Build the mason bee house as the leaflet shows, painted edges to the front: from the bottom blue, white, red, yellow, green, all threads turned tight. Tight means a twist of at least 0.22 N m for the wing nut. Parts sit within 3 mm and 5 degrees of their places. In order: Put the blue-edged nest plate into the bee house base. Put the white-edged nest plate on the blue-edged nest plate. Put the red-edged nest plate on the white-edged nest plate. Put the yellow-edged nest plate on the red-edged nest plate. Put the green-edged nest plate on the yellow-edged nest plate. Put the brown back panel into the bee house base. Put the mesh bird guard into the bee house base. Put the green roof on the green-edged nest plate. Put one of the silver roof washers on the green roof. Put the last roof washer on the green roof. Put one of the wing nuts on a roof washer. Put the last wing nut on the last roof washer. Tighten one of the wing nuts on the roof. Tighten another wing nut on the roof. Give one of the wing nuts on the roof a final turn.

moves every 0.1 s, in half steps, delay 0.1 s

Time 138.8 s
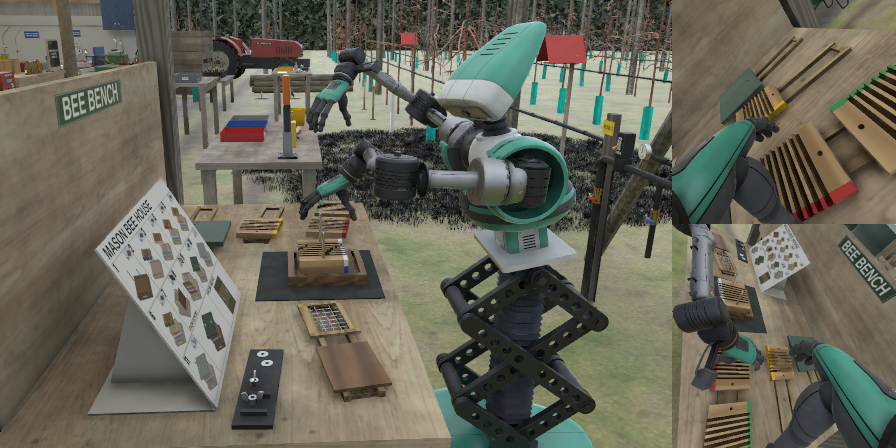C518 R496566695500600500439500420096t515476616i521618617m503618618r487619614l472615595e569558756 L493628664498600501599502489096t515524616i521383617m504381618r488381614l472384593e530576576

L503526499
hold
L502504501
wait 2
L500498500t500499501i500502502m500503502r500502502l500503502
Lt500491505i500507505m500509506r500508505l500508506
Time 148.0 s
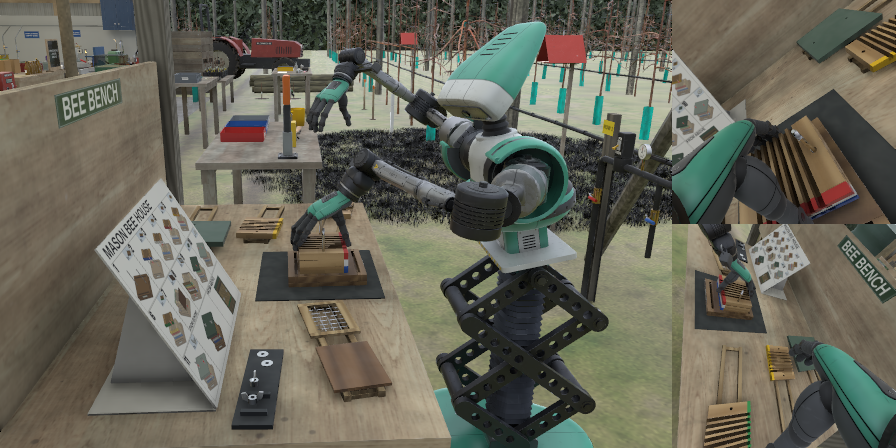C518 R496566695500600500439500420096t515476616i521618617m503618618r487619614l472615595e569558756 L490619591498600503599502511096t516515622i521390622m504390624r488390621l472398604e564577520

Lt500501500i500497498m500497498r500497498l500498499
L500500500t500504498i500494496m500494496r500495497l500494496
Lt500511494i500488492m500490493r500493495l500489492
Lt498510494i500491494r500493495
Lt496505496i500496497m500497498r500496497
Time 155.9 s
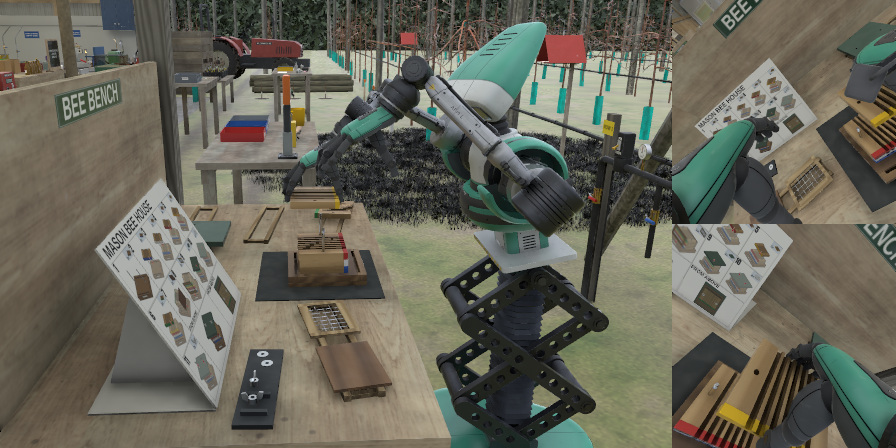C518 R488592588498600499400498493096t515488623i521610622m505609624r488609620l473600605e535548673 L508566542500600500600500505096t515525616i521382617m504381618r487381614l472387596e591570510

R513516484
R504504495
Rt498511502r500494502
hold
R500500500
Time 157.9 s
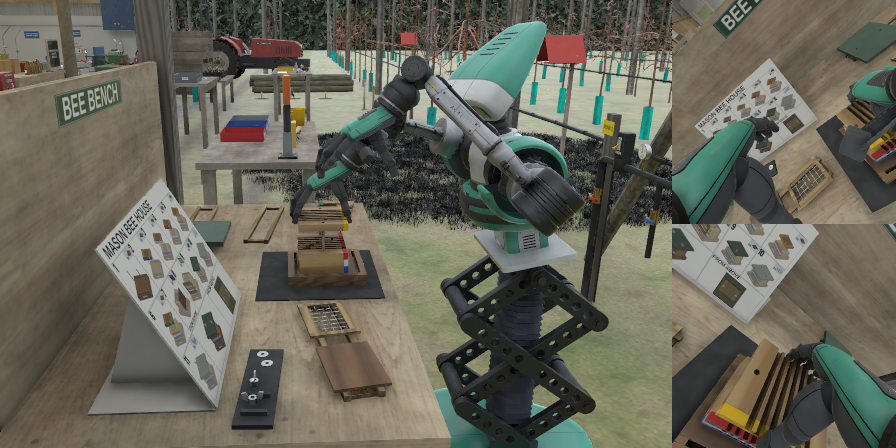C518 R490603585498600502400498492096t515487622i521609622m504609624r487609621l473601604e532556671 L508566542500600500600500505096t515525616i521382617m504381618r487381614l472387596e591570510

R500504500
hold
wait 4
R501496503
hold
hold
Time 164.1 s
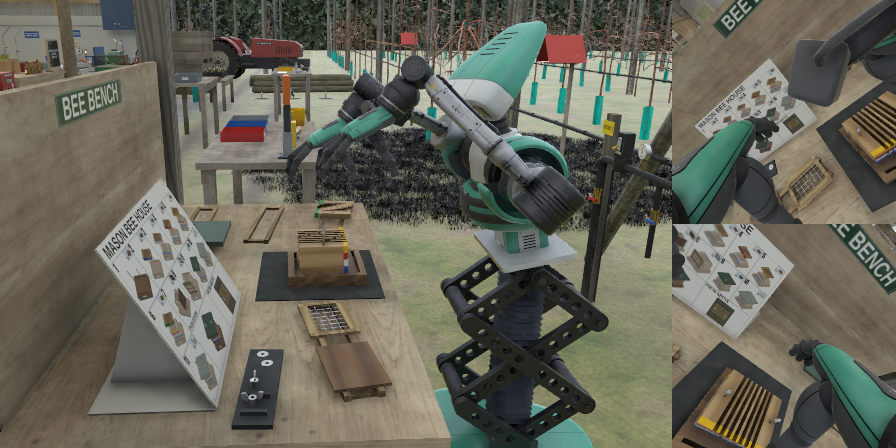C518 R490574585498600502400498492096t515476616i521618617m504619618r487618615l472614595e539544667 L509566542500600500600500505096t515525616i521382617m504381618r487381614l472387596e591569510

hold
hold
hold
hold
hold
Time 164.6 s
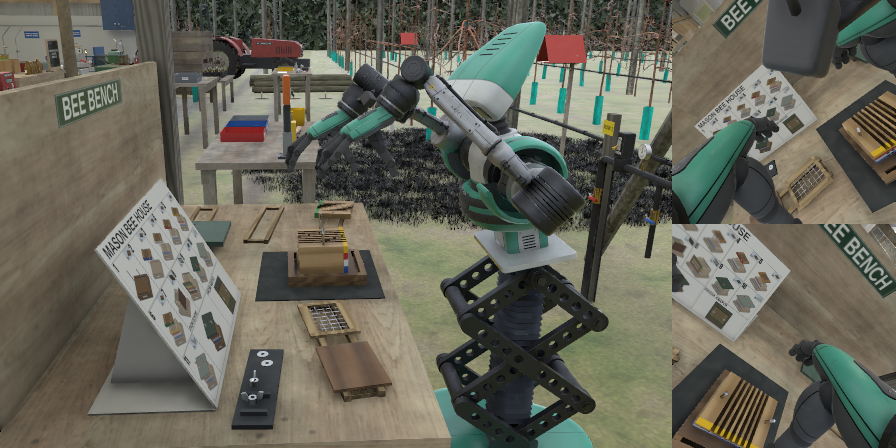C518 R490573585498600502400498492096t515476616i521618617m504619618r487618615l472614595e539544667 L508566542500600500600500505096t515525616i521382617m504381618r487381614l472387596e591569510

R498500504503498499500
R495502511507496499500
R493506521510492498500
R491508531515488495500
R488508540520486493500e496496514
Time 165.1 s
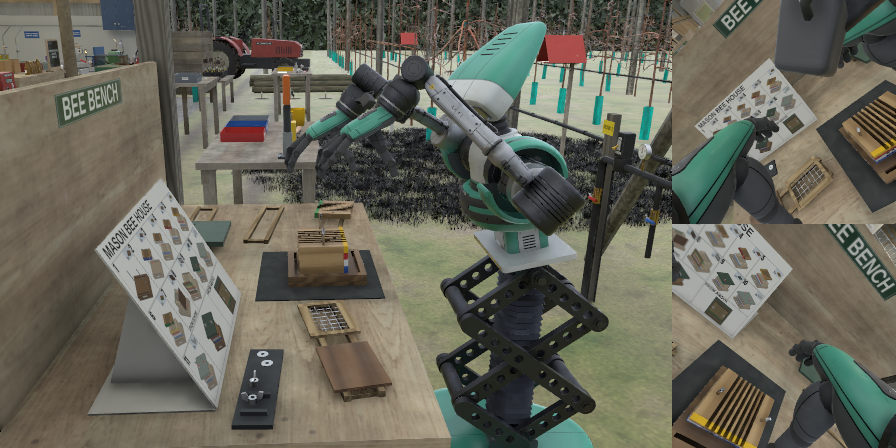C518 R489574589499600507401500487096t515476616i521618617m504619618r487618615l472614595e538544669 L508566542500600500600500505096t515525616i521382617m504381618r487381614l472387596e591569510

R485510546523482492500e497494518
R484512554524478490500e493496527
R485516563527474487500e491498531
R483516573530472486500e492496536
R482516579533470483500e494498536
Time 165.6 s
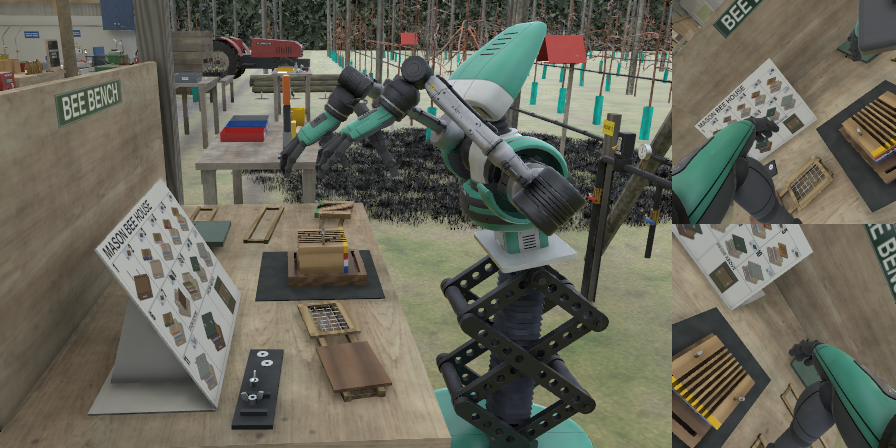C518 R485578604505595531406514469096t515476616i521618617m504619618r487618615l472614595e536543676 L508566542500600500600500505096t515525616i521382617m504381618r487381614l472387596e591569510

R485518584534466480500e492502536
R484520591534460475500e492502540
R484520597531458472500e494498545
R487518600530456469500e495500548
R489518604529452467500e495502548
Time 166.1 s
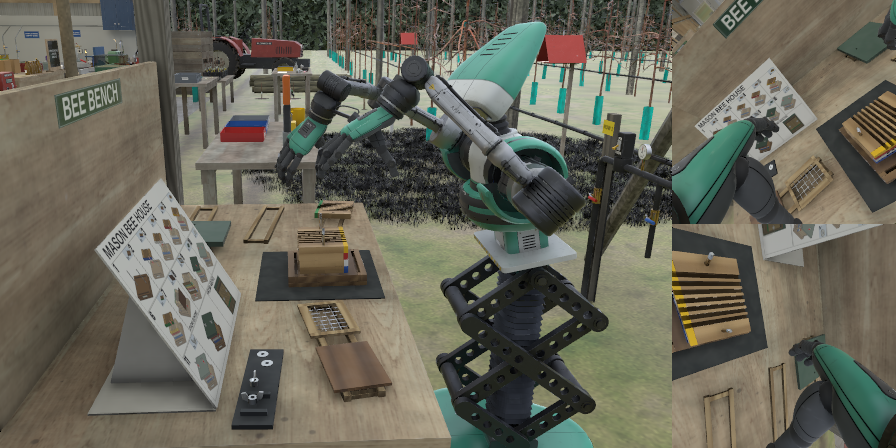C518 R481583630507580560428546448096t515476616i521618617m504619618r487618615l472614595e534543688 L508566542500600500600500505096t515525616i521382617m504381618r487381614l472387596e591569510

R491520605526450463500e497504549
R495522606521448459500e498506551
R496524604516446457500e501508555
R498526603511444457500e502506553
R504528601508442456500e505506552
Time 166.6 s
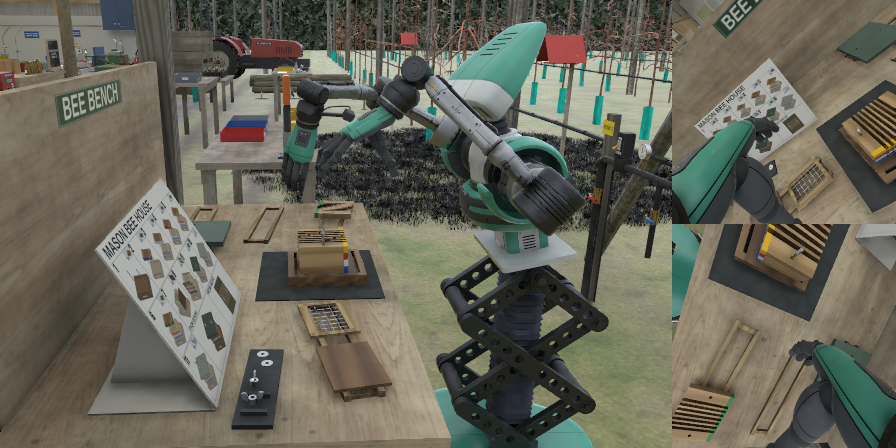C518 R479588659499565576480575437096t515476616i521618617m504619618r487618615l472614595e534545703 L508566542500600500600500505096t515525616i521382617m504381618r487381614l472387596e591569510

R507528598501442455500e506508552
R509530593495444455500e510510554
R512534587490446457500e509512551
R517534580485446457500e514512551
R521536576480448459500e512514548
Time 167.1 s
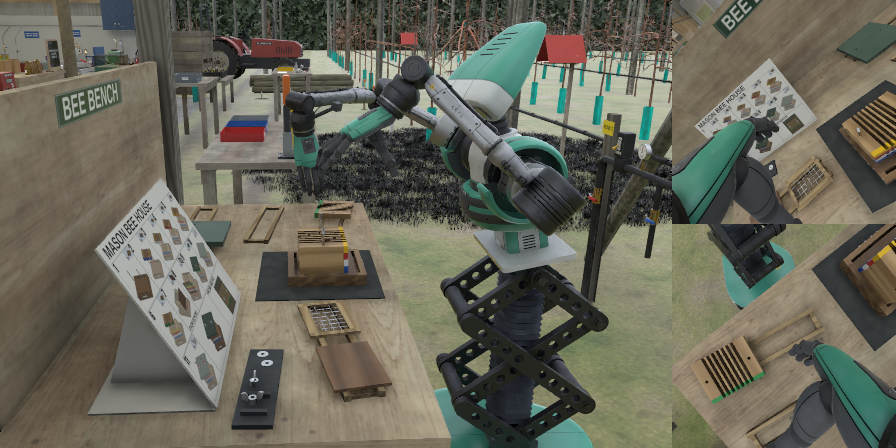C518 R481597684487570570544568441096t515476616i521618617m504619618r487618615l472614595e537547717 L508566542500600500600500505096t515525616i521382617m504381618r487381614l472387596e591569510

R522536567477450462500e513516547
R525534560473452465500e513514542
R526534552471456466500e514514538
R528532546469460470500e516510535
R529530540468464474500e517510533
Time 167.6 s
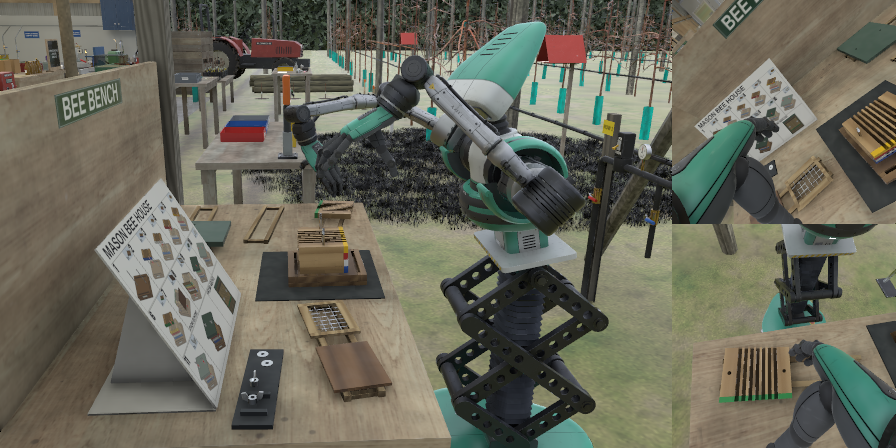C518 R487608700487589544585533458096t515476616i521618617m504619618r487618615l472614595e541551729 L508566542500600500600500505096t515525616i521382617m504381618r487381614l472387596e591569510

R527528533469466476500e514514530
R525524528469470481500e515512528
R525520523470474483500e512508522
R523518518473480487500e511508520
R520514515479484489500e510508517
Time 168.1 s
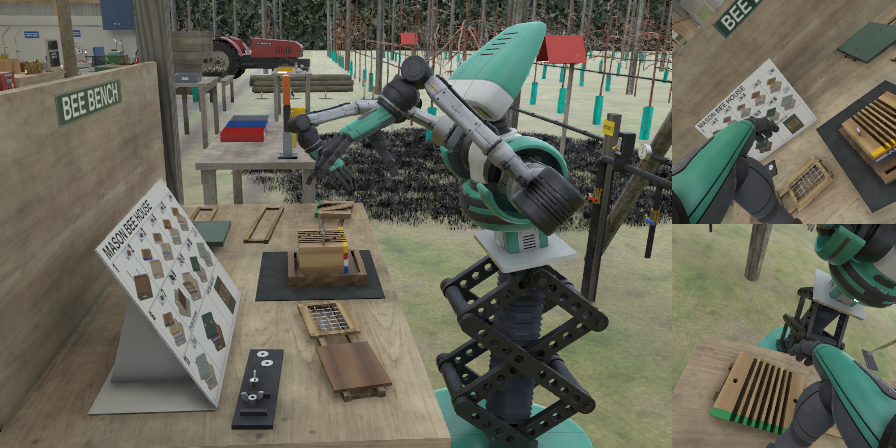C518 R495615706497599514598506479096t515476616i521618617m504619618r487618615l472614595e545554736 L508566542500600500600500505096t515525616i521382617m504381618r487381614l472387596e591569510

R517512511482486491500e507510514
R512510507485490494500e507504509
R507506505491494496500e504504506
R503500503496496498500e501502503
R502500501
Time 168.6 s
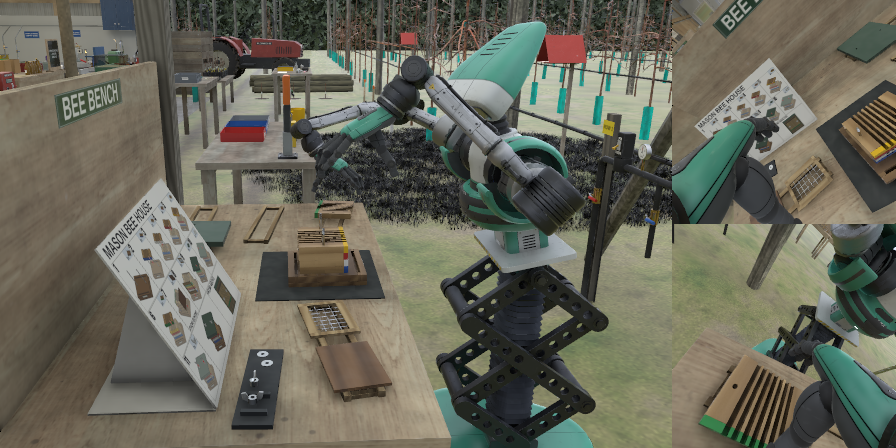C518 R499618708502600500599498489096t515476616i521618617m504619618r487618615l472614595e546555738 L508566542500600500600500505096t515525616i521382617m504381618r487381614l472387596e591569510

hold
hold
hold
hold
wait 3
R496522505
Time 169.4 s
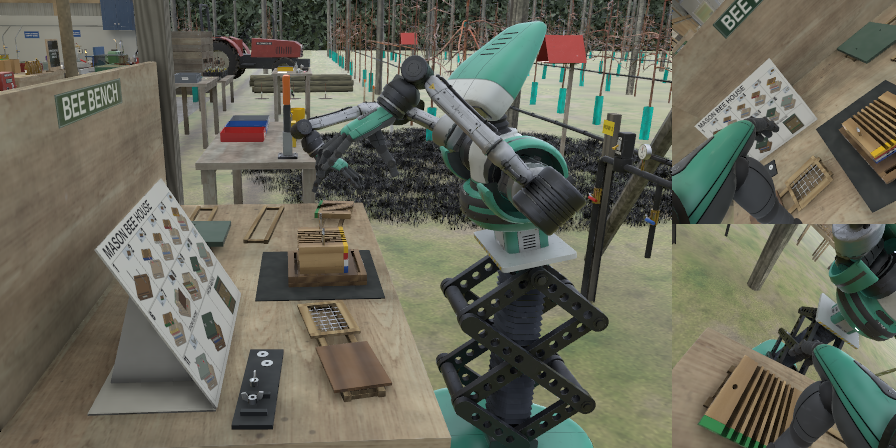C518 R499618708502600500599498489096t515476616i521618617m504619618r487618615l472614595e546555738 L508566542500600500600500505096t515525616i521382617m504381618r487381614l472387596e591569510

R492546510498498499500
R492554510e490534504
R493550506500498500500
R498540504
R500526500
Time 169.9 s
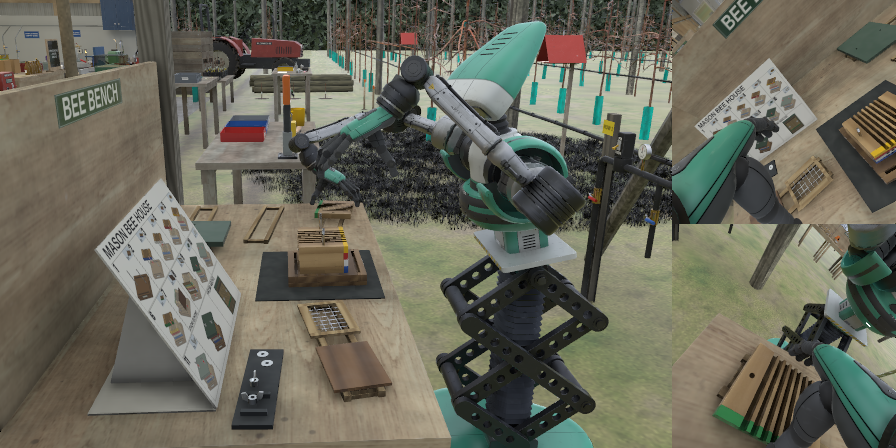C518 R497630710502600500599497490096t515476616i521618617m504619618r487618615l472614595e544562738 L508566542500600500600500505096t515525616i521382617m504381618r487381614l472387596e591569510

R503512499
hold
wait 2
Rt500505504i500495504m500495504r500495504l500495504
Rt500511507i500489507m500489507r500489507l500490508
Rt500511506i500487507m500488506r500487506l500489507
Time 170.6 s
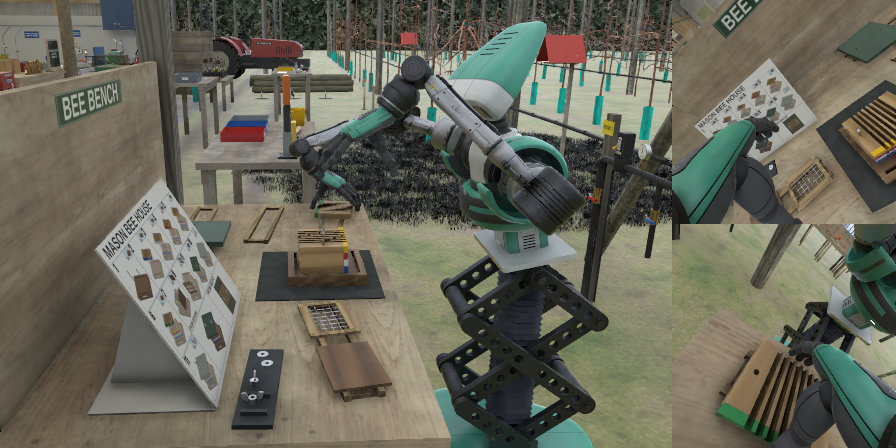C518 R497632710502600500600498490096t515478618i521616619m504616620r487616617l472611597e544562739 L508566542500600500600500505096t515525616i521382617m504381618r487381614l472387596e591569510

Rt500509504i500485505m500487504r500486503l500493505
Ri500496501m500500499r501500500l500498501
Rt499514504i500496501m500502499r500498501
Rt499523506i500496502m500502499
R500500500t500522505i500492503m500497501r500499500
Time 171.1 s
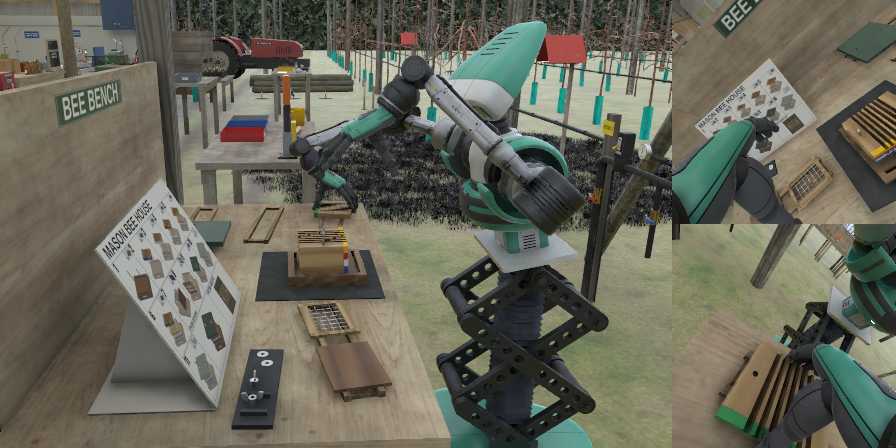C518 R497632710502600500600498490096t515485622i521609622m504609623r487608621l472603603e544562739 L508566542500600500600500505096t515525616i521382617m504381618r487381614l472387596e591569510

Rt500518504i499489504m500495501
Rr500497501
Rt500516504r500497501
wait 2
R500480500
R501458498500502500500
R511436483499512502500
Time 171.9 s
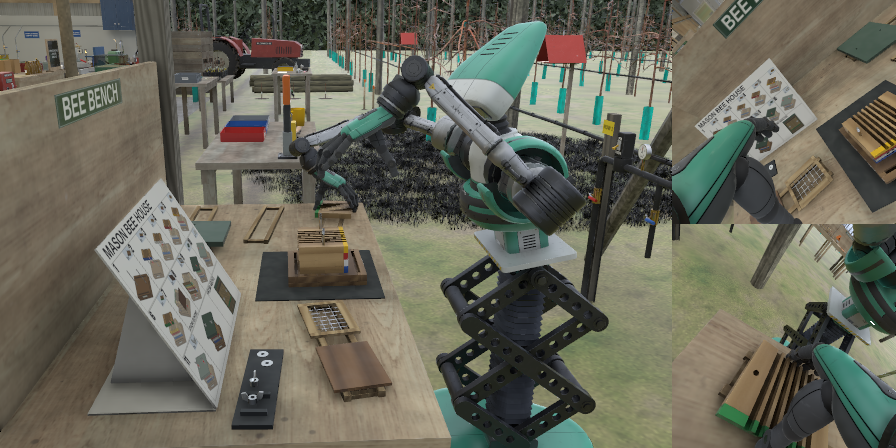C518 R497629710502600500599498490096t515486622i521610622m504608624r487609620l472603603e544561739 L508566542500600500600500505096t515525616i521382617m504381618r487381614l472387596e591569510

R526426463500528500500e522472514
R540438439500546500500e530474521
R551458419500558500500e536492532
R556466411498566499500e540504538
R559468410498568499500e540512538
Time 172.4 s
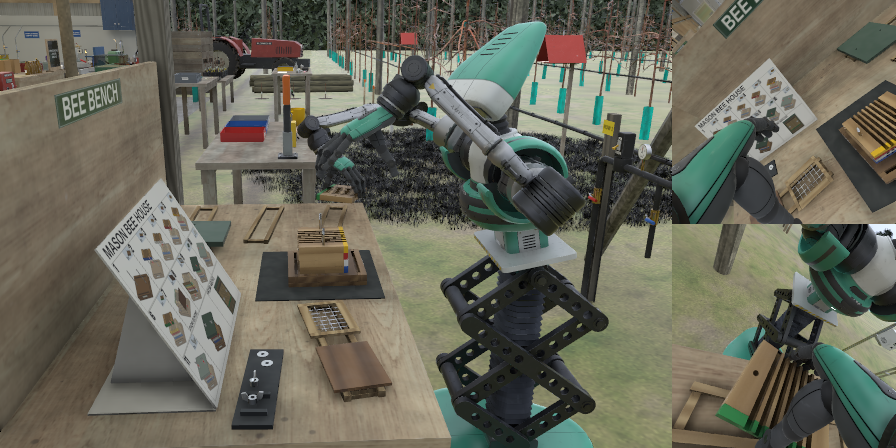C518 R506614695501600500589499455096t515486622i521610622m504608624r487609620l472603603e553557746 L508566542500600500600500505096t515525616i521382617m504381618r487381614l472387596e591569510

R553470409498568499500e536512532
R543468405498566499500t499516504i500489504r500497501
R527472399498566499500
R511474394498568499500
R499476392498568499500e494466482
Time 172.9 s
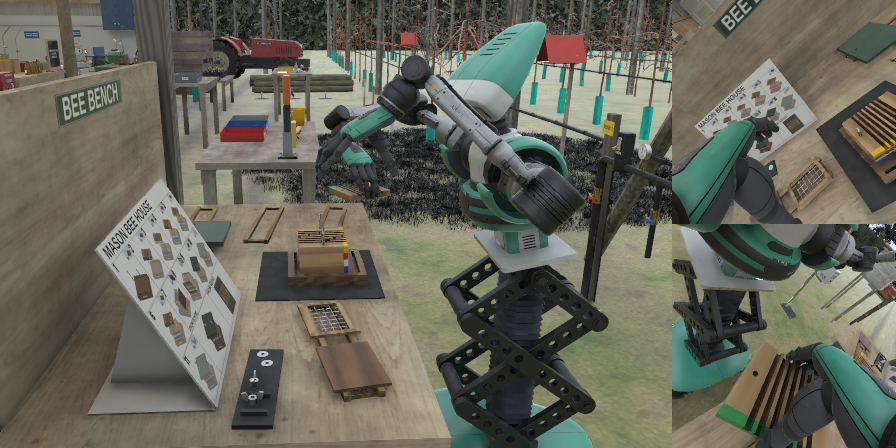C518 R517606669501600499546499411096t515487623i521609623m504608624r487609620l472603603e558556750 L508566542500600500600500505096t515525616i521382617m504381618r487381614l472387596e591569510

R495476392498568499500e489452469
R493476391497568501500i500491503r500496501e486444460
R493478391497568501500e482442449
R494476389499566502500e479436435
R494478389499566502500e479432420
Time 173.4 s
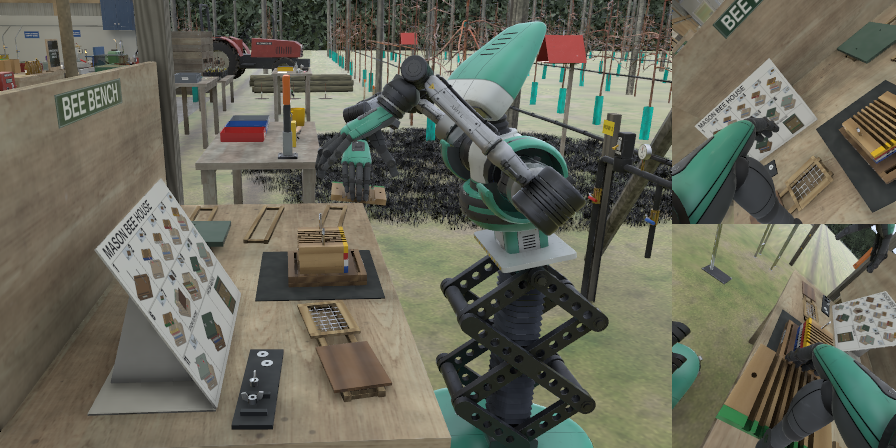C518 R515600640501600499485499401096t515486622i521609623m504608624r487608621l472603603e554541737 L508566542500600500600500505096t515525616i521382617m504381618r487381614l472387596e591569510

R491478390498568504500e483430404
R487476391497568503500e484436392
R472482395497566501500e477456382
R454486401499566502500e478470374
R439492408498568504500e478486370
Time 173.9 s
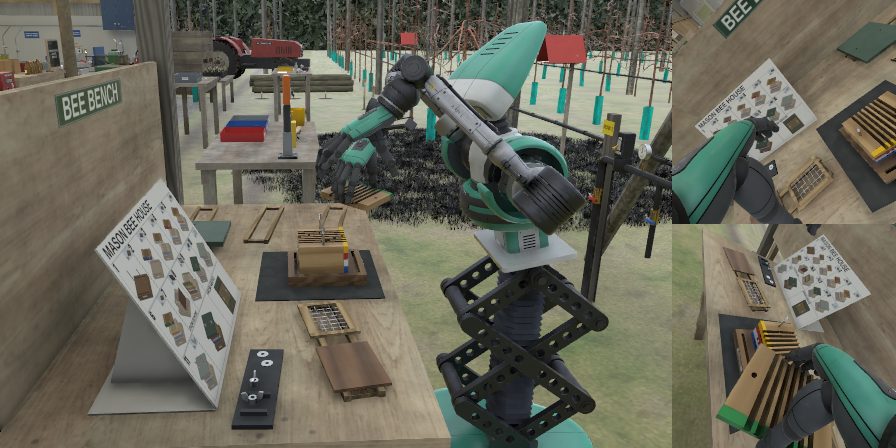C518 R511595612501600499430500428096t515486622i521609623m504608624r487608621l472603603e548527707 L509566542500600500600500505096t515525616i521382617m504381618r487381614l472387596e591569510

R431492411498568504500e472512374
R430492413497566501500t501515504i499492502m501496501r499496501e469532370
R432498418499562502500e473548372
R447506435498550504500e480550397
R468518457499534502500e485548431
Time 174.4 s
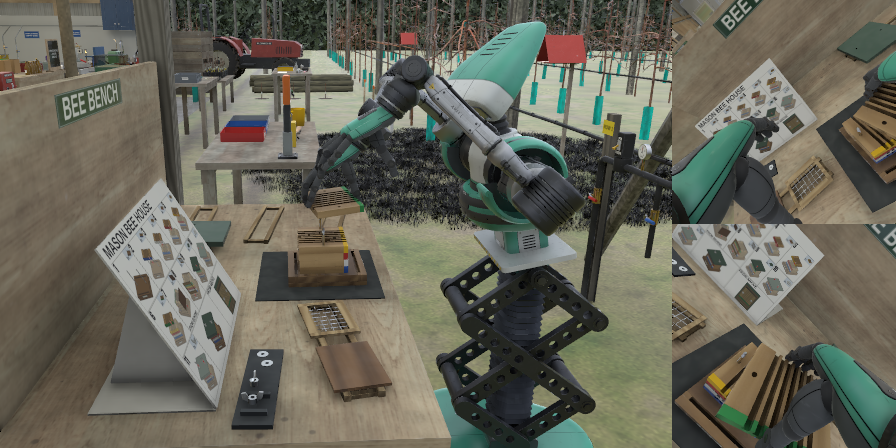C518 R493594589500600499402500480096t516486623i521609623m504608624r487608621l472603603e541536675 L508566542500600500600500505096t515525616i521382617m504381618r487381614l472387596e591569510

R484514481499516502500t499515504
hold
hold
R500500500499500502500t498515504
hold
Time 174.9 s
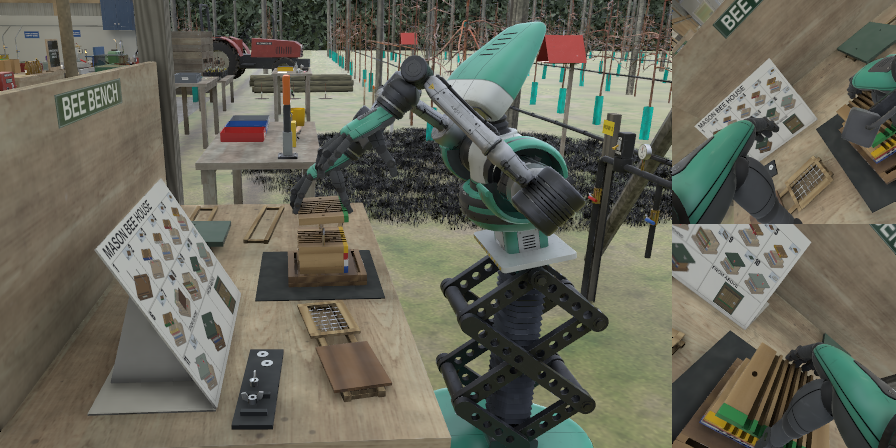C518 R490596586499600498400499490096t516486622i521609622m504608624r487608621l472603603e540539671 L508566542500600500600500505096t515525616i521382617m504381618r487381614l472387596e591569510

hold
hold
hold
R503508499494502504500e491508511
R503516497489502506500e483516519
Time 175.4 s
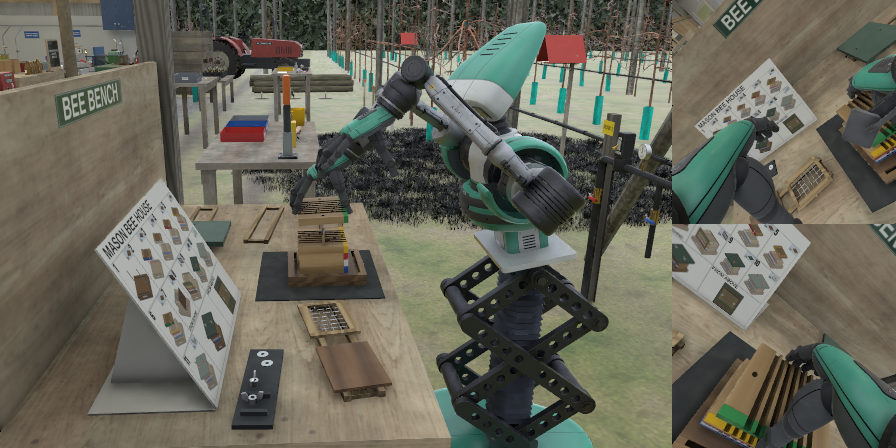C518 R490597585497600496400497491096t515486622i521609623m504608624r487608621l472603603e539540672 L508566542500600500600500505096t515525616i521382617m504381618r487381614l472387596e591569510

R501512498491500505500e488512514
R500504500
Rt499514504m502495501
hold
hold
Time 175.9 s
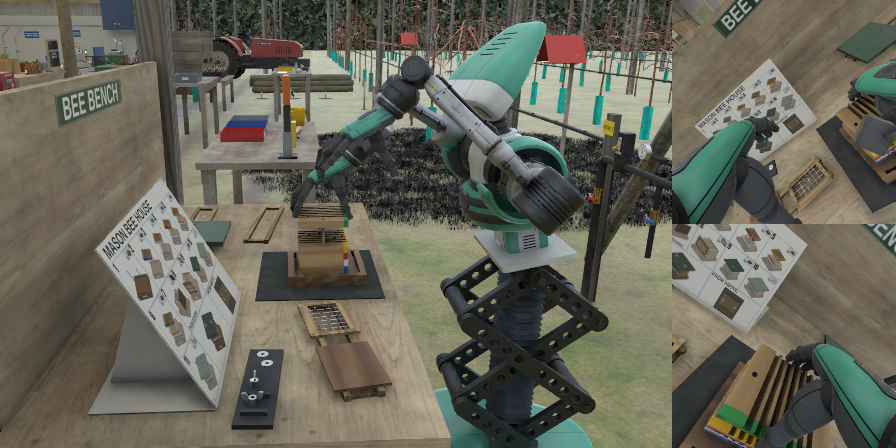C518 R490599585495600493401494491096t515486622i521609623m504608624r487608621l472603603e538541674 L508566542500600500600500505096t515525616i521382617m504381618r487381614l472387596e591569510

R499502502
R499508502499502502500e492512503
R502510501e487520505
R502510501e490516504
R500510500e492514503
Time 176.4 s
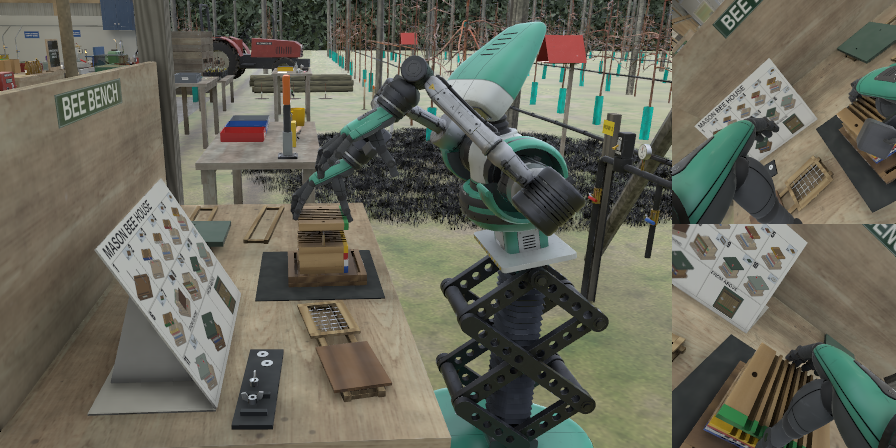C518 R490601585494600492401493492096t515486622i521609623m505608624r487608621l472603603e536544674 L508566542500600500600500505096t515525616i521382617m504381618r487381614l472387596e591569510

R500508500e491516501
R500504500i500493502m500495501r500495502
hold
R502500501
hold
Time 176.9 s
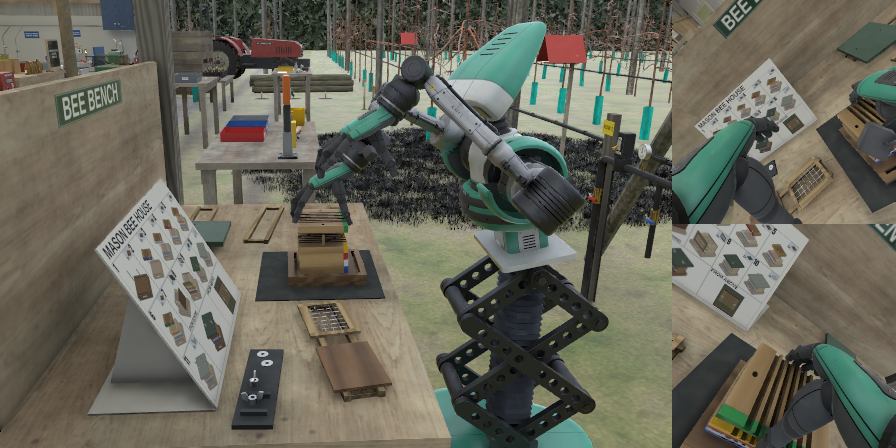C518 R490602585494600492401493492096t515486622i521609622m504608624r487608621l472603603e535546674 L508566542500600500600500505096t515525616i521382617m504381618r487381614l472387596e591569510

Rr500494502
hold
R500500500
R500502500503498499500e496508498
R500504500504498500500e492518499
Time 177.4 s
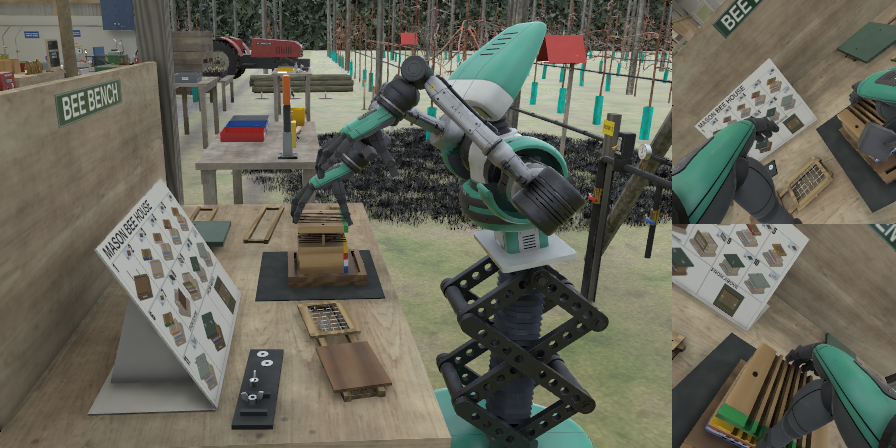C518 R490603585494600493401494491096t515485622i521608622m504607624r487608622l472603603e535547674 L508566542500600500600500505096t515525616i521382617m504381618r487381614l472387596e591569510

R500506500e492518499
R500510500e494514500
R500510500e494514500
R500506500e494514500
R502502501
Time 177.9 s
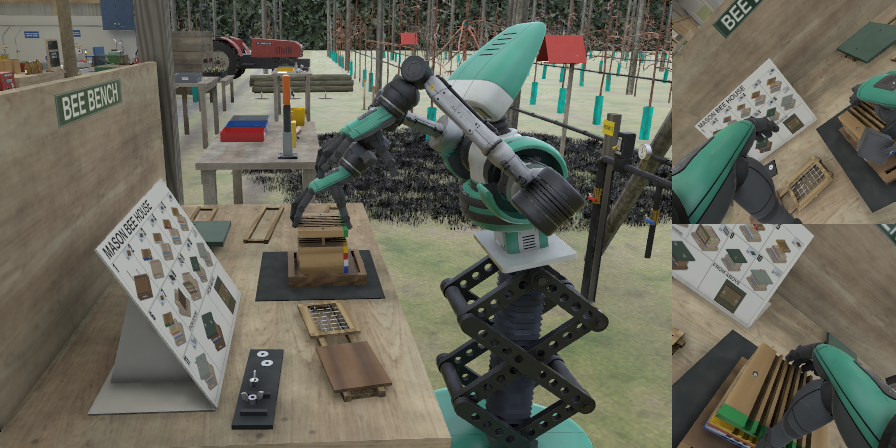C518 R490605585494600494401494491096t515485622i521608622m504607624r487608622l472603603e533551674 L508566542500600500600500505096t515525616i521382617m504381618r487381614l472387596e591570510

hold
hold
R502508501503500499500
R502518501e492520499
R500520500502500501500e491524501
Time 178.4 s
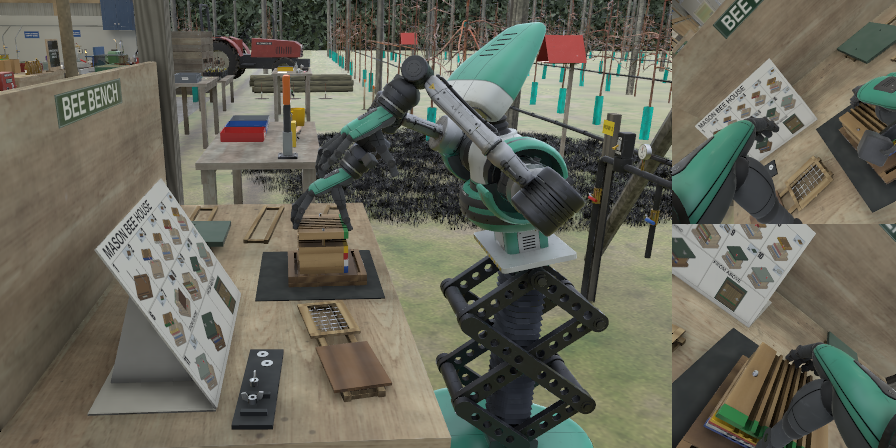C518 R490607585495600495401494491096t515485622i521608622m504607624r487607622l472603603e532553674 L508566542500600500600500505096t515525616i521382617m504381618r487381614l472387596e591569510

R500514500e494520500
R502510501
R500500500
hold
hold
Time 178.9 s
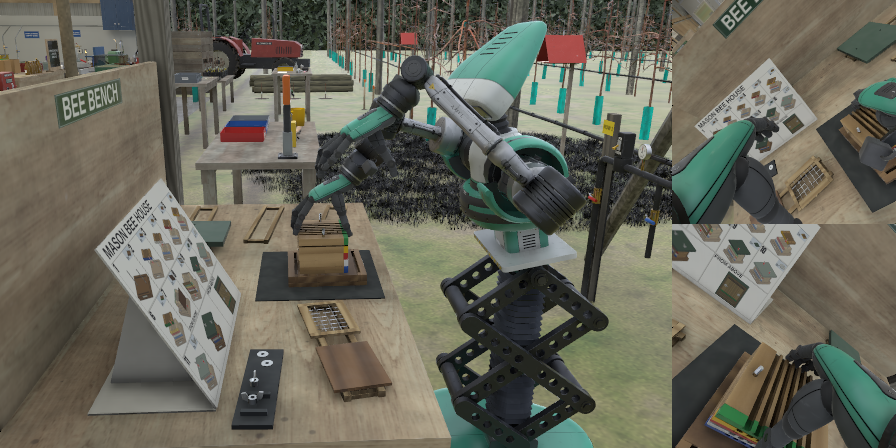C518 R490609585494600496401494491096t515485622i521608622m504607624r487607622l472603603e531556674 L508566542500600500600500505096t515525616i521382617m504381618r487381614l472387596e591569510

Rt499511503i500495502m501497501r499496501
Rt500503501i500498500m500499500r500499500
Rt500499500i500501500m500501500r500501500
Rt500499500i500502499m500502499r500502499l500502499
Rt500499499m500502498r500502499l500503498
Rt500498499i500503498m500503498r500503498l500503498
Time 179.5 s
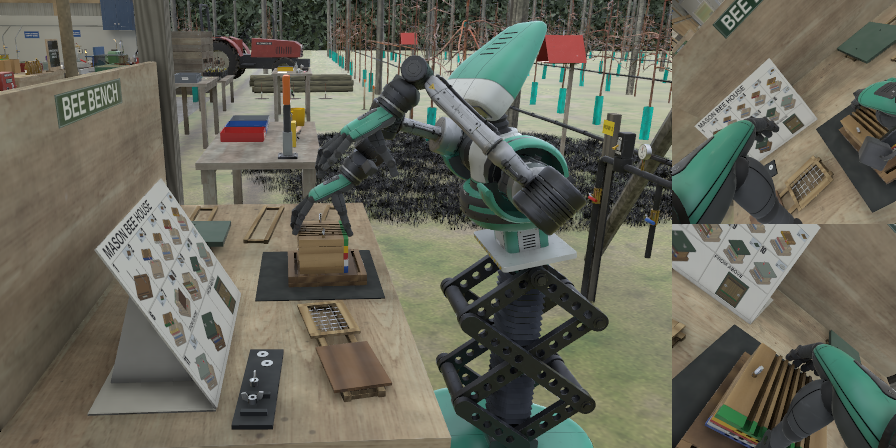C518 R490609585494600496401494491096t515484622i521610622m504609624r487609621l472604602e531556674 L508566542500600500600500505096t515525616i521382617m504381618r487381614l472387596e591569510

Rt500493496i500506496m500506497r500506496l500506496
Rt501491494i500509494m500509495r500508495l500510493
Rt500493495i500506496m500506496r500507495l500508494
Rt499497498i500502499
R502496501
